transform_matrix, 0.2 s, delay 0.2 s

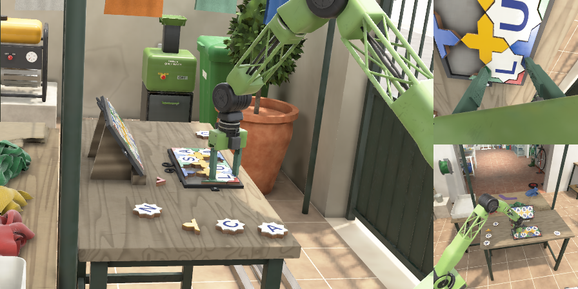R 896 -110 27, 0 0 -100, -30 -95 0, 75. Base. Camera -202 1450 699, 56 -77 -29, -79 -61 9
matrix: 0.954 -0.298 -0.001 0.896 -0.298 -0.954 0.004 -0.110 -0.002 -0.003 -1.000 0.027; gripper: 0.075
base: 0.000 0.000 0.000

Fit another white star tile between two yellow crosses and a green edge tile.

matrix: 0.954 -0.298 -0.002 0.895 -0.298 -0.954 0.004 -0.109 -0.003 -0.003 -1.000 0.043
